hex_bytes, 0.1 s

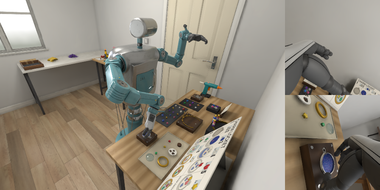R 18 604 589, -35 94 4, -19 -3 -98, 32, tips 16 15 108, 16 79 109, 6 44 70. L 419 139 1077, -26 24 -94, -96 2 27, 96, tips 15 12 123, 21 -106 124, 4 -106 125. Base. Camera 636, 0 49 87, 100 0 0

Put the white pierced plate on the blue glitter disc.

7FE8007FA800800800AA8800800800800800800800800800800800800800800800000800800800800800800800800800800800800
